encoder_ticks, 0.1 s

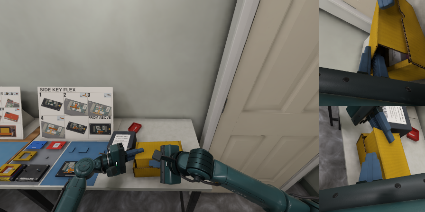R joints 33 31 -59 125 -146 62 -28, 395 24 123, 42 63 -66, 85 -1 53, 0. L joints 0 10 -2 102 82 -61 37, 462 79 99, 46 -87 -17, -34 1 -94, 6. Torso joints 483. Base. Camera 117 0 570, 83 0 -56, 0 -100 0
2424,2404,1373,3468,382,2758,1734,0,2048,2159,2020,3214,2976,1349,2466,6,483,0,0,2048

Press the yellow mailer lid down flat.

2478,2434,1410,3441,487,2752,1689,0,2046,2157,2023,3205,2985,1349,2454,1,483,0,0,2048
